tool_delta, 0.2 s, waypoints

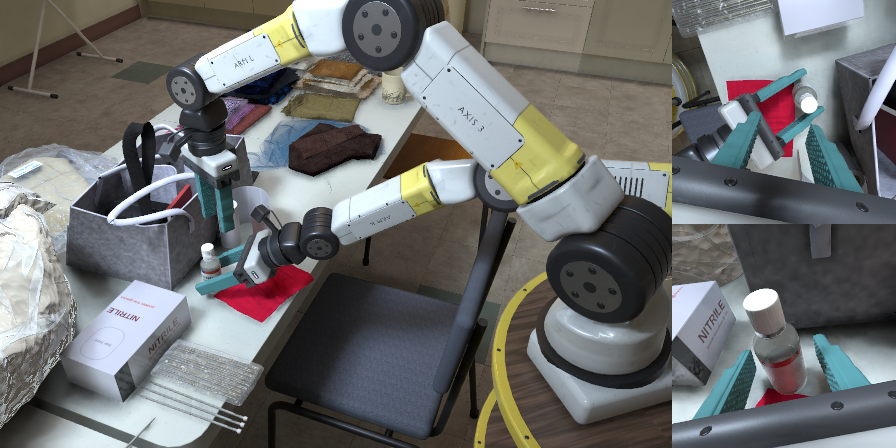R -260 798 918, -87 49 12, 14 0 99, 64. L -221 642 902, 0 100 0, -66 0 75, 50. Camera 829, -1 59 81, 100 1 0

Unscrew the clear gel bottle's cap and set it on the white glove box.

R500498499500500500500 L500500500
